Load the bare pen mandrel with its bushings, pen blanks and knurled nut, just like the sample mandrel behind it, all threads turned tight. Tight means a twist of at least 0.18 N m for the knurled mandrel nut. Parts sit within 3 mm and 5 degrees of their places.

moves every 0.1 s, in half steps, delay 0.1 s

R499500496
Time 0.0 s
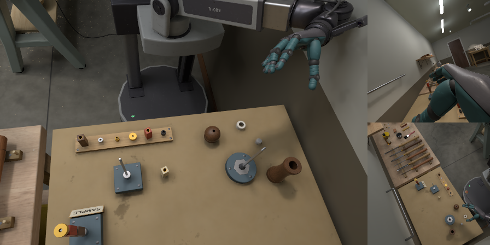C563 R573597331480534408407464508093t515490622i521603619m504605623r487605619l472601598e588602391

B496499500
B486497500
R496498501 B473494501
B460491501
B450488501
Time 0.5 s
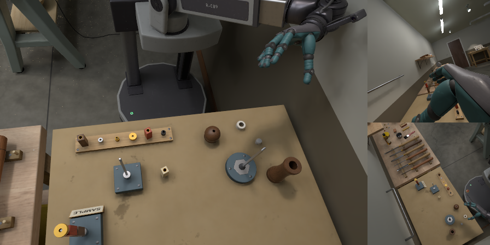C563 R570597338480534408407464507093t515490622i521603619m504605623r487605619l472601598e586602396

B442487501
B439486501
B438486501
B442487501
B449488501
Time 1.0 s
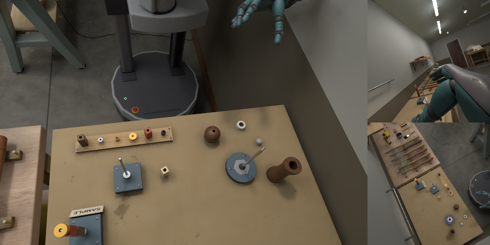C563 R556597367480533408407464507093t515490622i521603619m504605623r487605619l472601598e573602424

B459490501
B471493501
B484497501
hold
hold
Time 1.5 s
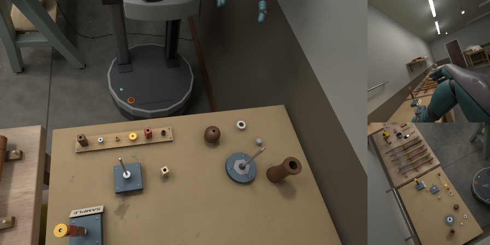C563 R550597383481533408407464507093t515490622i521603619m504605623r487605619l472602598e565602441

hold
hold
hold
hold
hold
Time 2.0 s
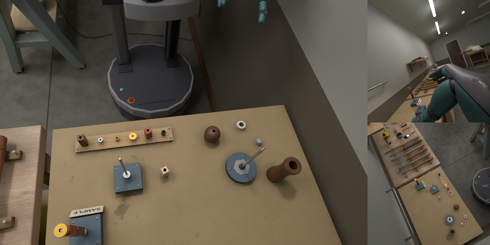C563 R550597382480533408407464507093t515490622i521603619m504605623r487605619l472602598e565602442

hold
Ri499500500m500493501r500498501
Ri497500500m500469498r500479503l500492504
Ri495500500m501449485r500454496l502470507
Rm502444472r503435471l507443493
Ri497500500m502461471r504448461l510441473
Rm501482480
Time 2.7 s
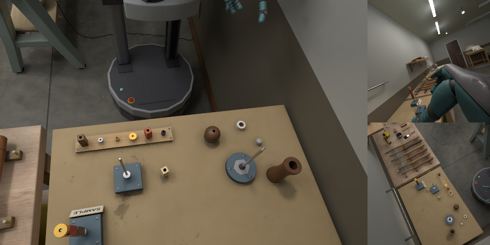C563 R550597382480533408407464507071t515490622i517603619m505550606r488549609l475560603e565602442

Rm501493491r502491483
Rm500496493r500498495l502497492
R496502495t500502500i500498501m500497494r500498493l501498493
R491504490t500506500i500495502
R484510480502498499500t500509500i500492502
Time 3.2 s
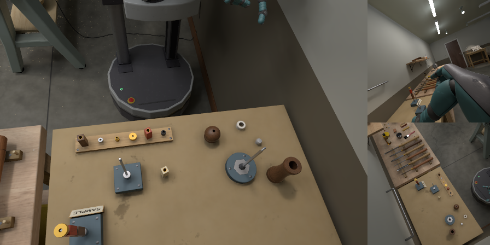C563 R550597382480533408407464507063t515491622i516602619m506536588r491532581l481533573e565602442

R470518463505494496500t500511500i500491502l501500499
R455528447508490493500t500511500i499490502
R439534435510488493500t500511500i499494501
R428538427512488492500t500511500i500495501
R422538427512488492500t500509500i500495501
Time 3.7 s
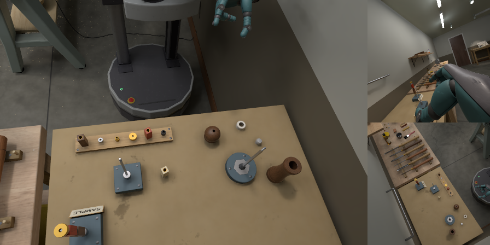C563 R539604370489540409405468498041t515507622i515590622m506536587r491532578l482532571e554604435

R418538428512486492500t500507500i500492501
R415538431512486492500t500505500i500490501
R412536434511488495500t500504500i500488500
R408536437511488495500t500504500i500488500
R408536442510488493500t500504500i500490500
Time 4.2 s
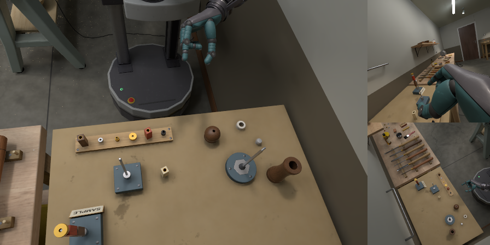C563 R518614352502549413405475484025t515516622i515577623m506536587r491532578l482532571e532607423

R404534445510488493500t500506500i500491500
R403534447511488495500t500506500i500496500
R402534452511488495500t500507500i500496500
R397536455512488492500t500504500
R397538462512488492500t500505500
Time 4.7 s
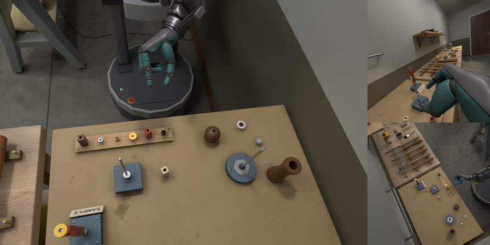C563 R493624339515557419406483471012t515524622i515567623m506536587r491532578l482532571e507610414

R398542466511488495500t500505498i500494499
R400546471511488495500t502518494i503481495m501499497r500499496l501500497
R403554476512488492500t500501500i500499500m501500500r500499500l501500500
R418564483512488492500t499498501i499506501m500500501l500500501
R436568490513488494500r500500501
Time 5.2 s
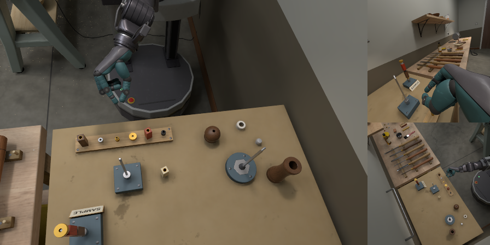C563 R468637332528563428409494459000t516535620i517557621m507536585r491531577l482532569e481614406

R464566498511490495500
R489556505507494496500
R500540506504496499500
R503526503
R502512501502500499500
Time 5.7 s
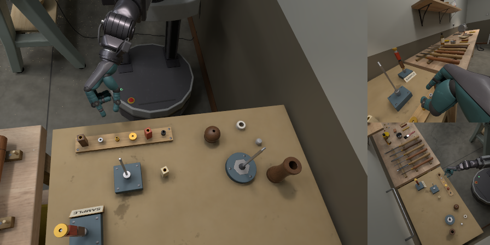C563 R461651333535567434412500453007t515529622i515566623m506536587r491531578l481532571e471623406

hold
hold
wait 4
R499502496
hold
hold
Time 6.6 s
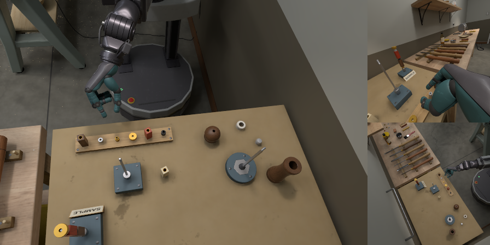C563 R462652333535567435412500453007t515529622i515566623m506536587r491531578l481532571e471624406

hold
R501508498
R501518496
R500534492500502500500
R500548485
R501562483500504500500
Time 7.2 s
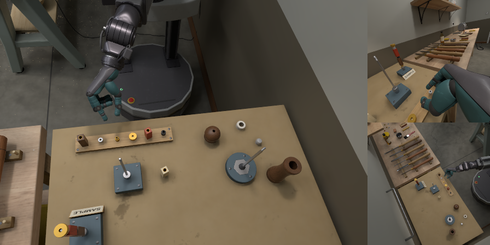C563 R462657332535567434411500453007t515529622i515566623m506536587r491531578l481532571e471627405

R499566484499504498500
R500558485
R499548488500502500500
R500532492
R501520496
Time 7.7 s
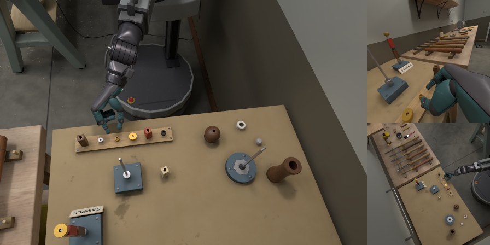C563 R462672328534566433410500455007t515529622i515566623m506536587r491531578l481532571e472640401

hold
hold
R499500498
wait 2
R503504495
R503506491
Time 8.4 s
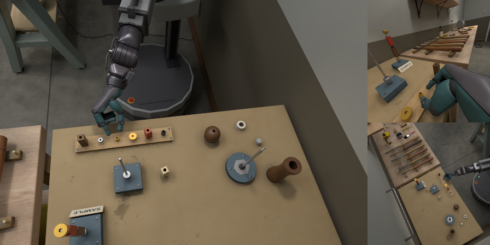C563 R462674328533566433410500456007t515529622i515566623m506536587r491531578l481532571e472642401

R505506490
R505506490
R505506490
R505506488
R505508490
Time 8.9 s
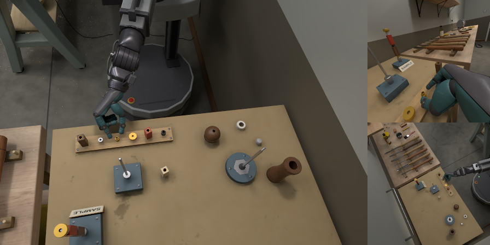C563 R463675326533566433410500456007t515529622i515566623m506536587r491531578l481532571e473643399

R505508490
R503506491500502500500
R502506493
R501506496
R499506498
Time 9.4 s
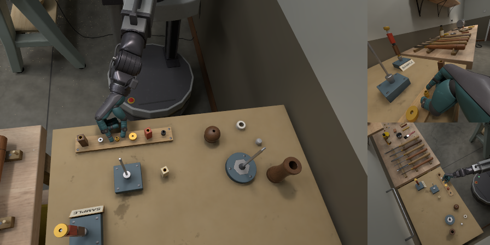C563 R464677324533567433410500456007t515529622i515566623m506536587r491531578l481532571e474644397

R499506498
R499506498
R499506498
R500508500
R499508498
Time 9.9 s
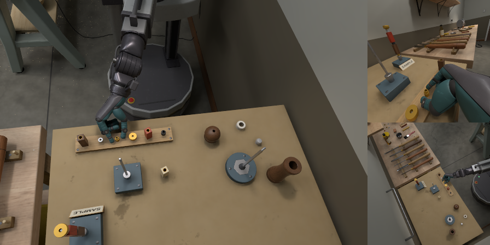C563 R464678323533566433410500456007t515529622i515566623m506536587r491531578l481532571e474645396

R499500498t499499501
Rt498499501
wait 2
Rt498499500
hold
Rt498503500i500497500
Rt499505500i501495499
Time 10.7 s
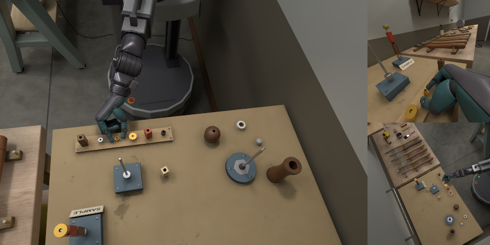C563 R464678324533566433410500456007t516529622i515566623m506536587r491531578l481532571e474645397

hold
Rt499506500
Rt499505500i500502501
Rt499505500i499503501
Rt498505499
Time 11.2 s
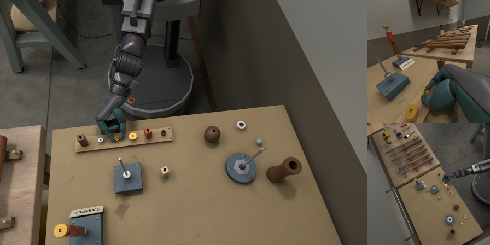C563 R464678324533566433410500456000t516535623i516563622m506536587r491531578l481532571e474645397

Rt499506500i500499500
Rt499501499i501496499
Ri501495499
Rt499503499i500499500
Rt499509497i500496499m500500498r500500498l501500499
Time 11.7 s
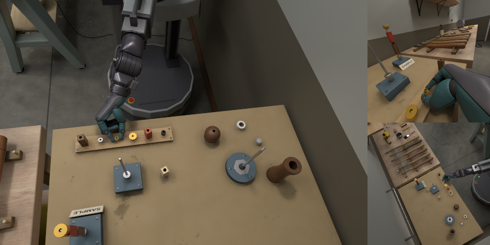C563 R464678324533566433410500456000t517537622i516562622m506536587r491531578l481532571e474645397

Rt500513496i501493499m500498496r500499496l502499496
hold
R499500498t500511496i501492498m501498496r500499496l502500496
R499494498m501498496r500499496l502500496
R499484498t499508497i500495499m501498496r500499496l501500496
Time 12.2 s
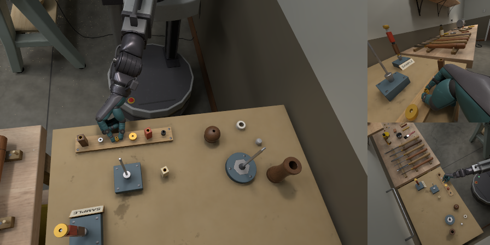C563 R464678324533567433410500456000t516538622i516562622m506534583r492530574l483531566e474645397

R499468498t499505498i500497500m500498496r500499496l501499496
R499454496t500506498m500499496r500499496l500500498
R502440493t500505498r500500497
R505426488l500501501
R506414484
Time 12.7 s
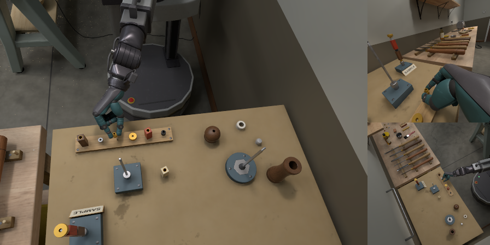C563 R465666323533567433410500456000t516538622i516563622m507533580r492529570l483531561e474637396

R506406479
R508402479t500507498i501494499m500500498
R510404476t500508498i501493499m500500497r500500497l501500500
R510404472t501509497i501492498m500499496l501500499
R514410463t501510496i501492498m500499496r500499496l501500498
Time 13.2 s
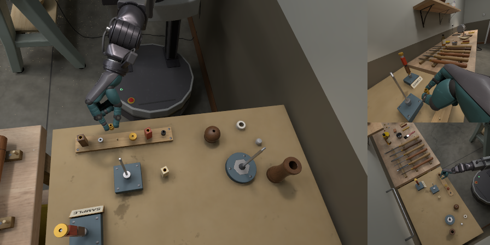C563 R466641318533567433410501456000t516538622i516562622m507533578r492530570l483531561e475617391

R520422448m500499496r500499496l501500498
R524440434m500499496r500500496l500500498
R526464427t501509497i501491498m500500496r500500496l500500498
R526486427
R524500439t501508497i501492498m500500497r500500497
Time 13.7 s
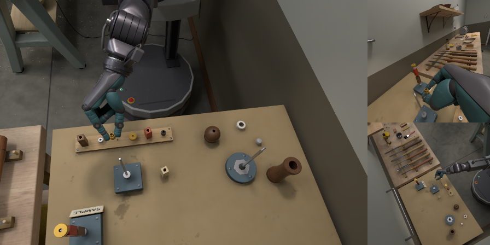C563 R472625302533567433410500456000t516539622i516563622m507532572r492529565l483531557e480601376

R517506453t501505498i501495499m501500500r500501499l501500501
R512506469t501504498i501496499m500500503r499501501l501500504
R507506481t500504499m500501505r499501503l501500505
Rm499501505r499500503l500500505
Rm500501504r500500502
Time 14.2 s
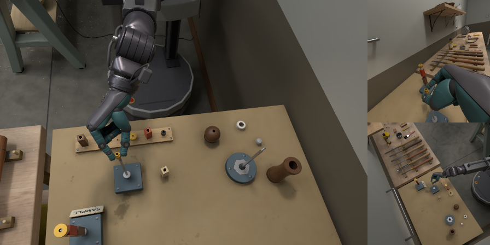C563 R476626293533567433410500456000t516539622i516563622m507533574r492530568l483531560e484601365

hold
hold
hold
R501506498
R501510498
R501510498
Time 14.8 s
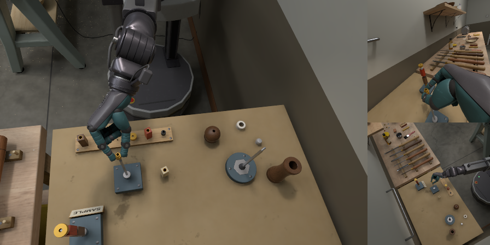C563 R476627293533567433410500456000t516538623i516563622m507534577r492530569l483531562e484602365

R500508500
R500510500
R499510498
R499508498
R499508498
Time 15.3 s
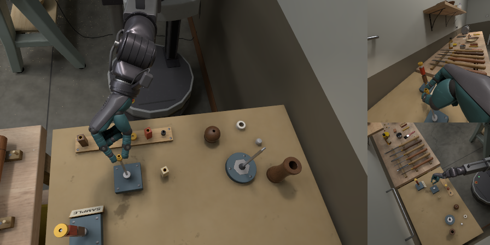C563 R476630293533566433410500456000t516538623i516563622m507534577r492530569l483531562e484604365

R500508500
R500510500
R499510498
R499512498
R498512499t501505498i500496499m500500501l501500502
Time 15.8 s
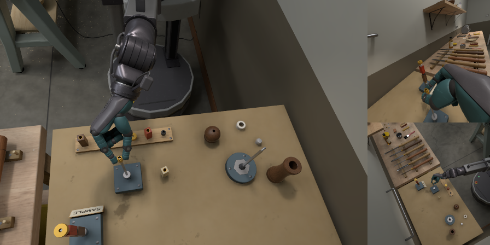C563 R476632293533566433410500456000t516538623i516563622m507534577r492530569l483531562e484606365

R498512501
R500512500
R499512498
R499496498t500506498i501494499m500500499l501500500
Rr500500498
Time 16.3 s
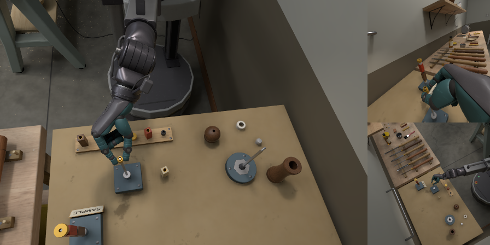C563 R476634293533566433410500456000t517539622i516563622m507534578r492530570l483531563e484609366

R499496498m500499498r500500497l501500499
hold
hold
hold
Rt501504499i500497500
R499496498t500501500i500499500r500500501
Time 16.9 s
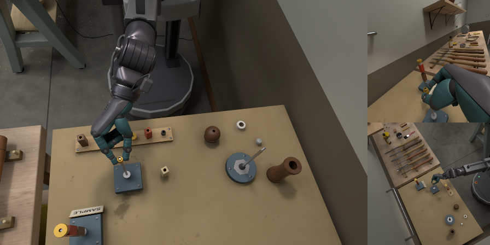C563 R476634293533567433410500456000t516538622i516563622m507533576r492530569l483531561e484608365

Rt500499500i500501500r500500501l500500501
R500496500r500500501l500500501
R498492501r500500499l500500499
R498488499r500500499l500500499
R497488497
